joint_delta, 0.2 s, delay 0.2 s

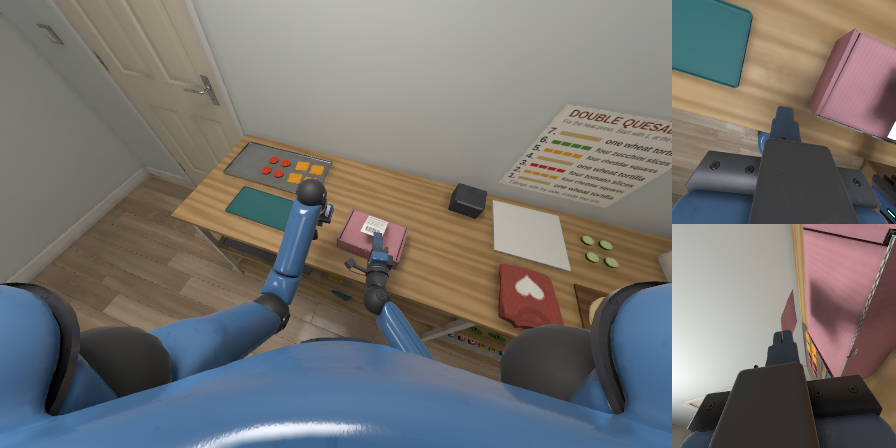R joints -30 -23 114 105 38 -9, 478 -143 149, 98 -13 -15, -15 7 -99, 0. L joints -21 17 106 -4 -109 5, 537 55 156, 25 -3 -97, -24 -97 -3, 0. Torso joints 703. Base. Head 0 57. Camera 100 0 815, 54 0 -84, 0 -100 0

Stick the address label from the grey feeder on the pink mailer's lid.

R506504476476490531499 L449636269515532503500 B500500500
